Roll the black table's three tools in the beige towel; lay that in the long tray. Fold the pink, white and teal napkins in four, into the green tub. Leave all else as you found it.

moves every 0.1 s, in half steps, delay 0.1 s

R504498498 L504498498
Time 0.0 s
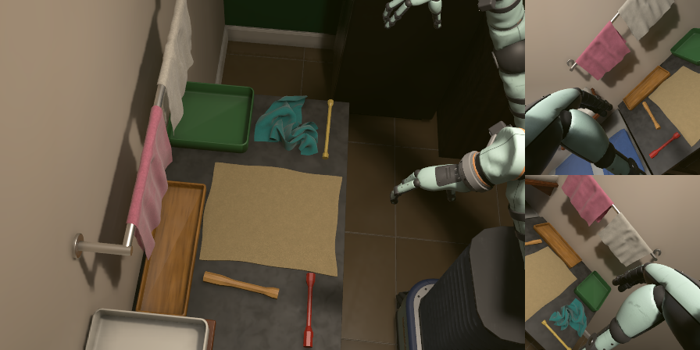C562 R578724451500600500400500504081t513490603i518589604m503590605e638742448 L573731359500600500600500496081t513510603i518411604m503411605e629740317

B503498500
B511492498
B521484496
B531477495
B539471494
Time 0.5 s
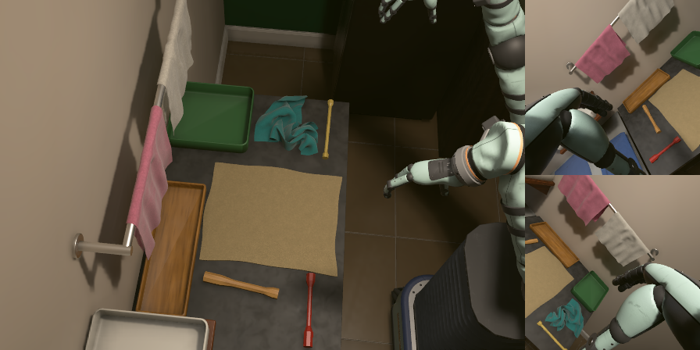C562 R574723455500600501400500505081t513490603i518589604m503590605e633742452 L568731363500600501600500495081t513510603i518411604m503411605e624740321

B545467493
B548464492
B549463492
B548464492
R510494494 B545467492
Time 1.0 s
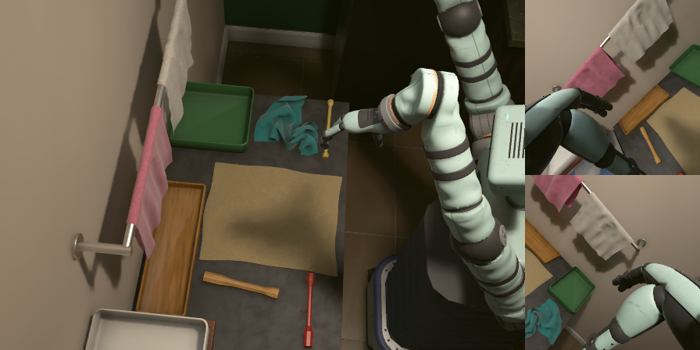C562 R550724480500600500400500507081t513490603i518589604m503590605e612742473 L542732389500600500600500493081t513510603i518411604m503411605e599740342

B539471493
B531477495
L509496489 B522484497
B511492498
hold
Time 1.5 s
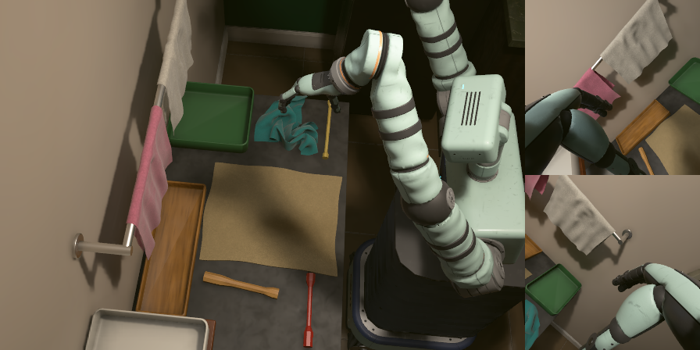C562 R535725497501600500400501509081t513490603i518589604m503590605e597742490 L525732406501600500600499491081t513510603i518411604m503411605e580740358

hold
hold
hold
hold
hold
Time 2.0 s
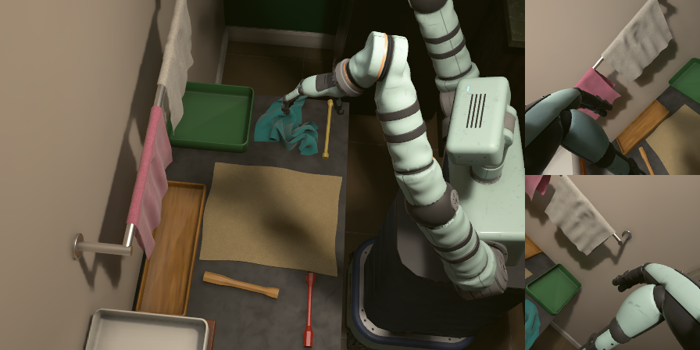C562 R536724496500600500400500509081t513490603i518589604m503590605e596742491 L526731404500600500600500491081t513510603i518411604m503411605e579740360

hold
hold
hold
hold
R504492498e498496499 L503492499e500498504
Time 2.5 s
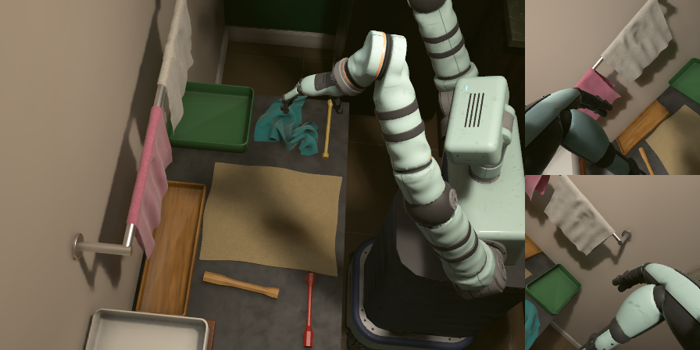C562 R536724496500600500400500509081t513490603i518589604m503590605e596742491 L527731405500600500600500491081t513510603i518411604m503411605e579740360

R505478499e503482495 L505478499e503486506
R511460497501500503500e508464491 L511460497501500503500e508470507
R513446494e506448462 L512448495e515464522
R510442494e503436428 L510444494e522464545
R503450495e504442449 L503450495e519464539
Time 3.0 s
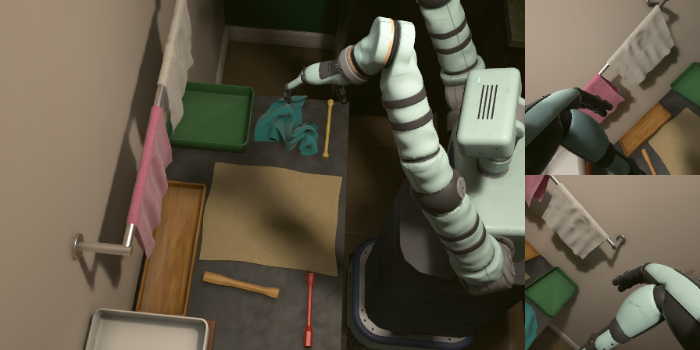C562 R538715497499600500400499509081t513490603i518589604m503590605e598734486 L528722405499600500600501491081t513510603i518411604m503411605e582734363

R499454497e505456487 L499458497e513464526
R504450500e510456499 L496460500e517464531
R517440498499500502500e517452498 L497458501e518464529
R527432497501500503500e522450499 L500458500e513462517
R527440493501500503500e518454506 L502460497e507464509
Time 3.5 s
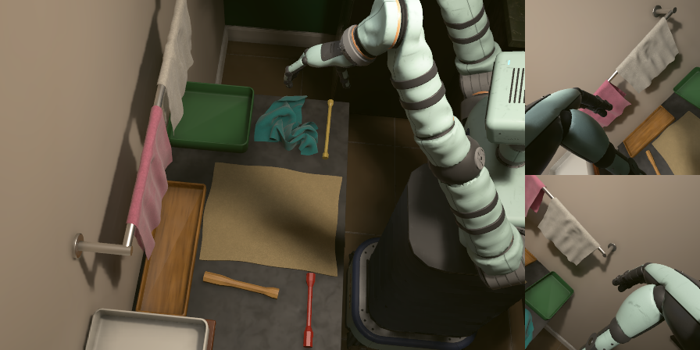C562 R540701496497600500401497510081t513490603i518589604m503590605e601719479 L527710405500600500600500490081t513510603i518411604m503411605e588723372

R518460492e507470516 L494474483494492503500e502474508
Re500490512 L493496489497496501500e504488505
L498506503504504498500e504498500
Le505498496
Le507494495
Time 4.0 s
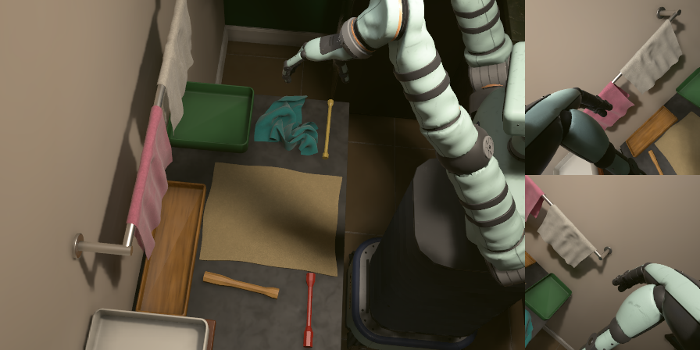C562 R543694496496600500401496510081t513490603i518589604m503590605e604712481 L526707405500600500600500491081t513510603i518411604m503411605e589717374

Le506492494
Re499496486 Le493500491
hold
R500502493501498498500t500504501i500497501m500496500e493510519 L501502494500502500500t500497501i500503501m500504500e485500478
R498516492t500509501i500491501m500491500e488538583 L499512490501506498500t500491501i500509501m500509500e455504423
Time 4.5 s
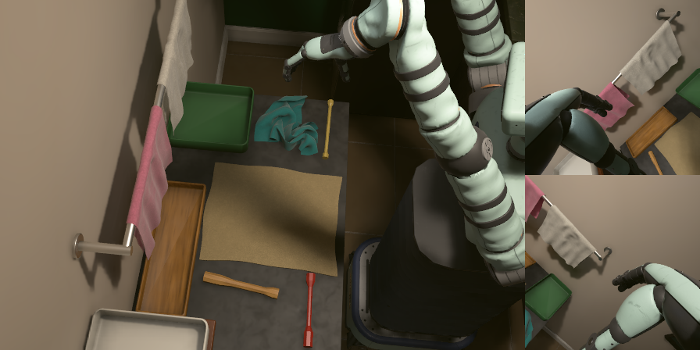C562 R543694496496600500401496509081t513490603i518589604m503590605e604711479 L526706405500600500600500491081t513510603i518411604m503411605e589717373

R506528494500502500500t500511501i500489501m500488500e492552609 L499524486500510500500t500488501i500511501m500512500
R512542495499502502500t500513500i500488500m500488500e504556600 L502536478500512500500t500488500i500512500m500512500
R516564489t500511500i500490500m500488500e513560596 L504552470500520500500t500489500i500510500m500512500
R520580482t500511500i500489500m500488500e517562589 L504564461500524500500t500496500i500501500m500504500
R519586479i500489500m500488500e518560576 L504568458501526498500t500491500i500505500m500504500
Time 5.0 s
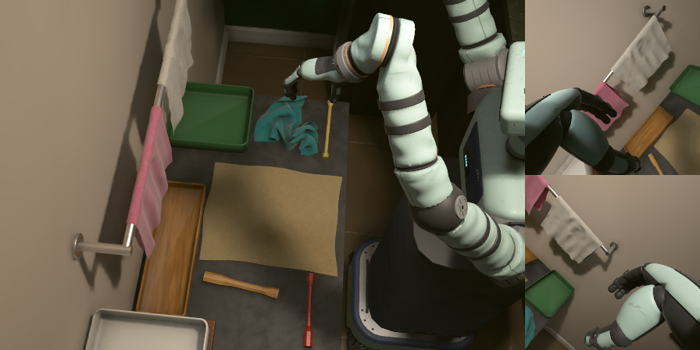C562 R544707494496600502401496510054t513506605i518572606m503572605e604724504 L525717400498600499598501478055t513494605i518427606m503427605e576721348

R516586481498500496500t500505500i500496500m500495500 L498572460501526498500t500498500i500501500
R512586484t500504500i500495500m500496500 L494572462498528499500t500496500i500504500m500505500
R511588485 L495574465498528499500t500498500i500501500m500501500
R513588487t500504500 L494574466498526499500t501486498i500509499m500504499
R514586485498500496500t500504499i500496499m500498499 L494572466498526499500t500499500i500503500m500501500
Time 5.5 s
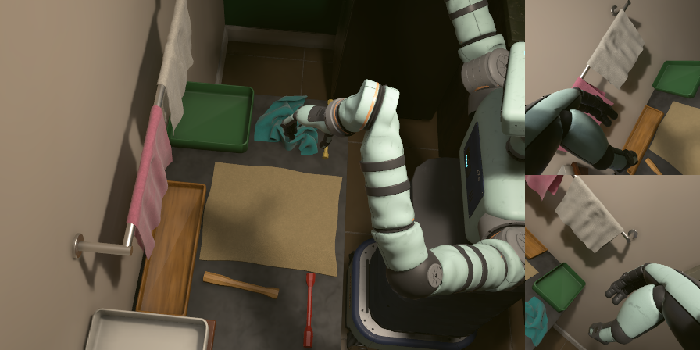C562 R547732490497600501401497510037t513514605i518563606m503563605e611740521 L524738390497600498589502454046t513489605i518430606m503431605e567737326

R514586485t500501500i500500499m500499500 L494574466498528499500t500493499i500505499m500504499e482574452
R511586485t500501500i500501500 L494576466498528499500t499506500i500498500m500500501e481578461
R510586487 L491576467498526499500
R510586487499500497500 L490576469498526499500
R510586487 L491578472498528499500
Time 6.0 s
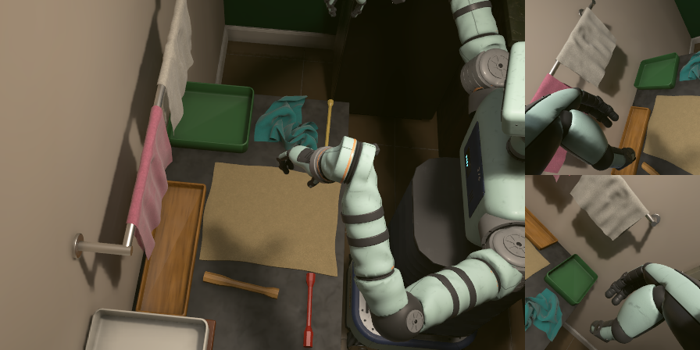C562 R550758486498600501401498510034t513516604i518563605m503562605e620749529 L521760381496600497574501433042t513487604i518433605m504433606e563756312

R510586487 L491578472500528500500
R509586489498500499500 L490580473500528500500
R507584488 L488578472497528501500
R506584490 L487576474497530501500e505574487
R505582491 L485576478499530502500e503574495
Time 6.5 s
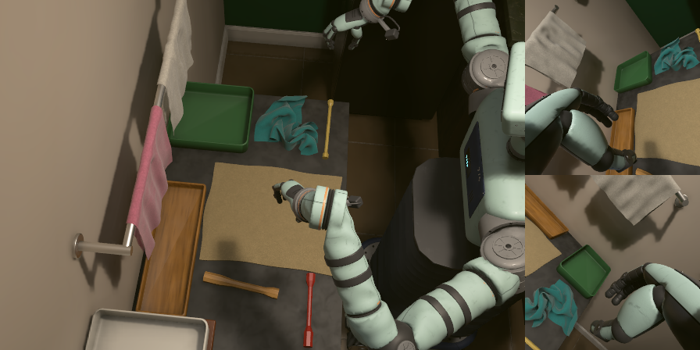C562 R552782483499600500401499511034t513516604i518563605m503562605e627755533 L518782374495600497554501416043t512489604i518433605m503432606e564776304

R507580492500502500500 L481578477499530502500e505568499
R508580491 L478578478499530502500e504564505
R508580491 L475576479499530502500
R507580492 L473578479499530502500
R505578491 L470576480499530502500
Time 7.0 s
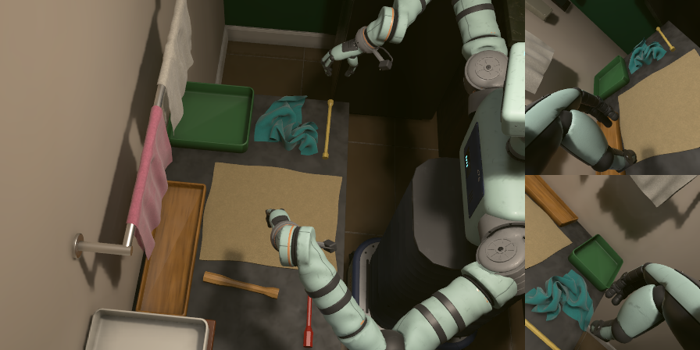C562 R553806481499600500401499511034t513516604i518563605m503562605e627760534 L511804368493600499527501404043t512489604i518433605m503432606e566795303

R505578491 L469576482498530503500
R505578491500502500500 L468578484498530503500
R504578493 L466578482499530502500
R504578493 L463578483498530503500
R506572494 L464572486498528503500
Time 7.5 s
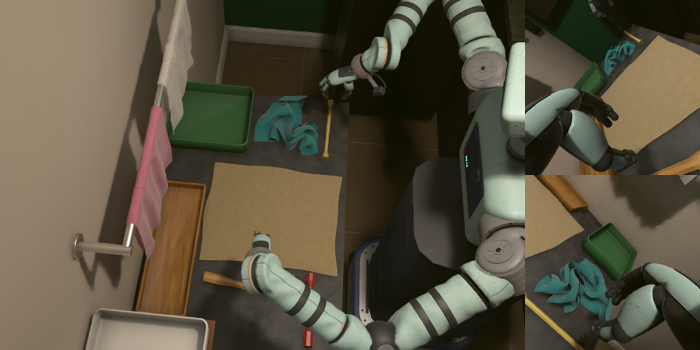C562 R554829479500600500401500512034t513516604i518563605m503562605e622768535 L502827363492600501498501400044t512489604i518433605m503432606e565806310

R505562496 L468562488498526503500
R502550497 L476550490500522504500
R502536497 L483536493498514503500
R504522498500502500500 L491520495499508502500
L498506496499504502500
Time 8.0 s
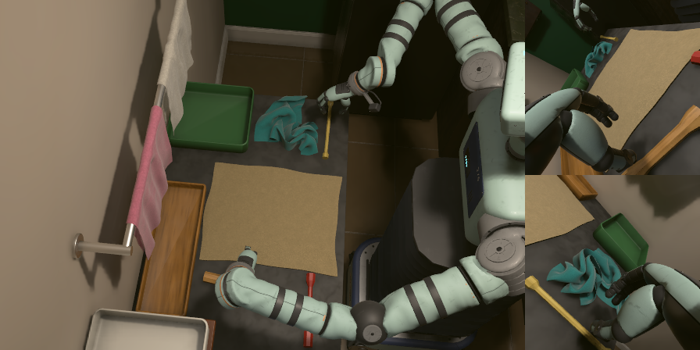C562 R554844478500600500401500512034t513516604i518563605m503562605e618778535 L494843360491600503478501403044t512489604i518433605m503432606e561808321

L501498498
hold
hold
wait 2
R503494499 L503494499
L503492499
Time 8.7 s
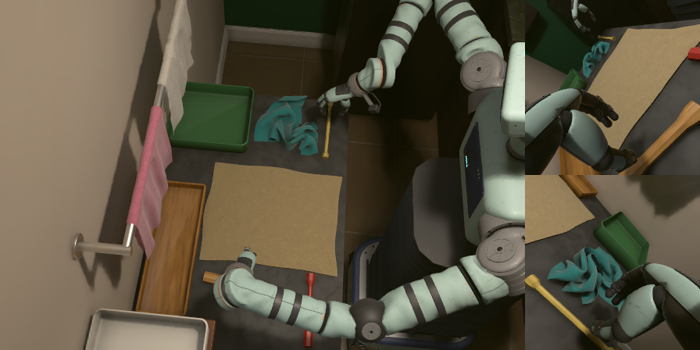C562 R554844478500600500401500513034t513516604i518563605m503562605e618779535 L494843360490599503477500403044t512489604i518433605m503432606e560807322

hold
hold
hold
R501510498 L501510498
R501522498 L501522498499500497500
R501534498 L502534497
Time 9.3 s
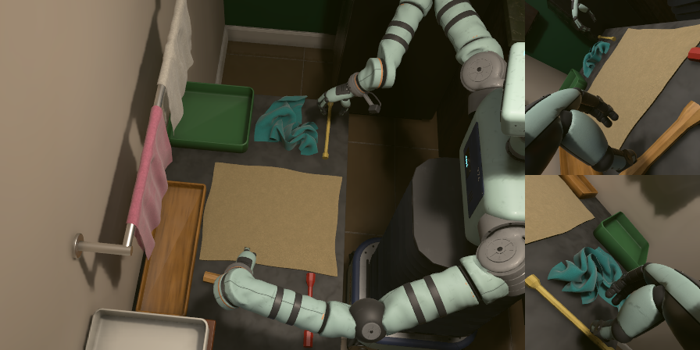C562 R554845478500600500401500513034t513516604i518563605m503562605e617780535 L494844360490599503477500403044t512489604i518433605m503432606e560807323

R501542498 L500544496499500497500
R501548498 L499548497499500497500
R501548498 L498546496499500497500
R501542498 L499542497
R501534498 L501534498498500499500
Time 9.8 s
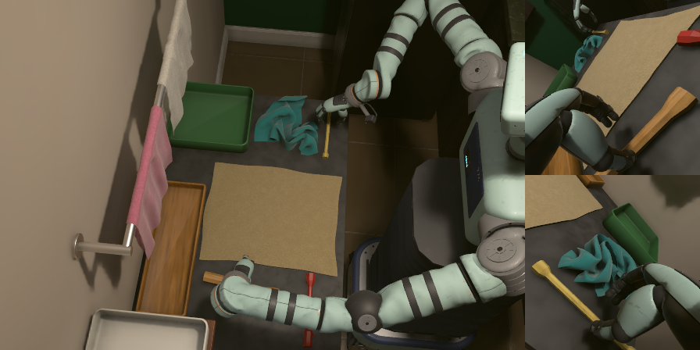C562 R554857478500600500401500513034t513516604i518563605m503562605e616788534 L493856359493600502476501403044t512489604i518433605m503432606e559809328

R501526498 L502524497498500499500
R503516499 L502514497
R503506499 L503508499
R501500498 L503500499498500499500
hold
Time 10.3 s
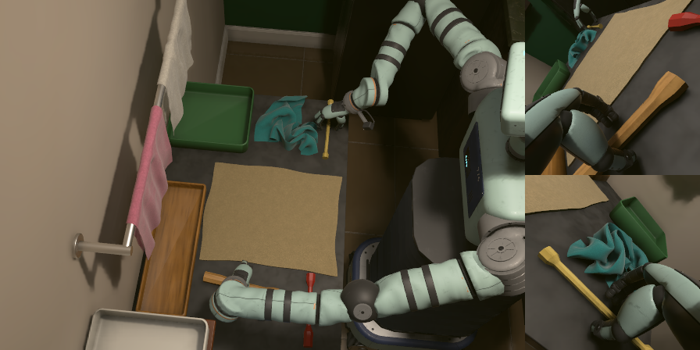C562 R554864478500600500401500513034t513516604i518563605m503562605e615793534 L492864359494600502476500403044t512489604i518433605m503432606e558808333

L505494499500500500500
L505496499
hold
hold
Rt500505500i500495500m500495500 Lt500495500i500505500m500506499
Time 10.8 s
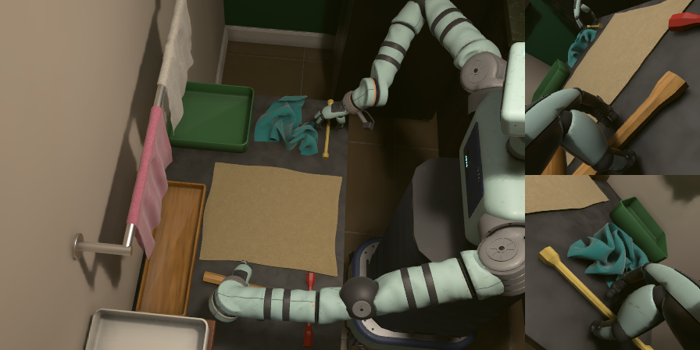C562 R553864478500600500401500513034t513516604i518563605m503562605e615793534 L492863359495600501477500403044t512489604i518433605m503432606e557807334

hold
Ri500495500m500495500 Lt500495500i500505500
Rt500504500i500495500m500495500 Lt500496500i500505500m500505500
Rt500504500i500495500m500495500 Lt500497500i500505500m500504500
Rt500504500i500494500m500495500 Lt500497500i500505500m500504500
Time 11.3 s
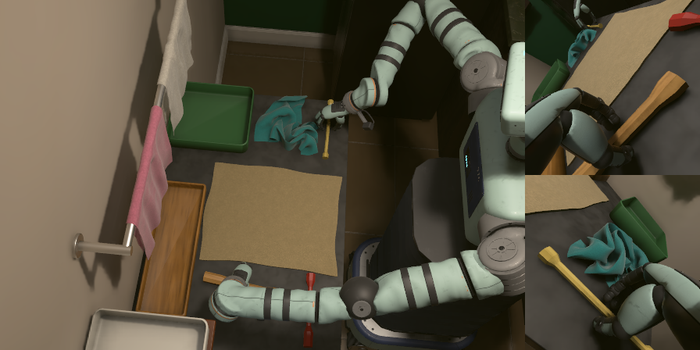C562 R553864478500600500401500513021t513522605i518556605m504555605e615793534 L492863359495600501477500403031t513483604i518439605m504440605e557807334

Rt500504500i500494500m500495500 Lt500497500i500505500m500505500
Rt500504500i500494500m500495500 Lt500497500i500505500
Rt500504500i500494500m500495500 Lt500497500i500505500m500504500
Rt500505500i500494500m500494500 Lt500497500i500505500m500505500
Rt499505500i500494500m500494500 Lt500497500i500505500
